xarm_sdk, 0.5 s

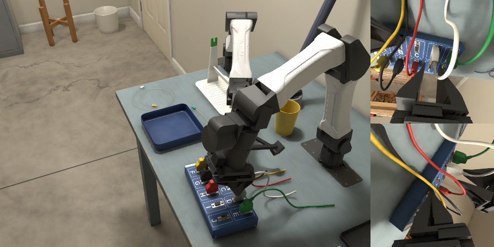R 371 259 44, 69 58 -43, -1 61 80, 0. L 406 333 85, 27 -3 -96, 10 100 0, 30. Camera 737 820 767, -29 -72 -63, -92 40 -2
right.set_servo_cartesian([371.0, 259.0, 44.1, 118.3, 25.4, 142.8])
right.set_gripper_position(0)
left.set_servo_cartesian([405.7, 333.2, 84.7, -179.9, 15.8, 174.4])
left.set_gripper_position(340)

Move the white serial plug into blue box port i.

right.set_servo_cartesian([371.0, 259.0, 44.3, 118.3, 25.4, 142.8])
left.set_servo_cartesian([392.1, 334.1, 63.0, -180.0, 19.5, 174.4])
left.set_gripper_position(338)
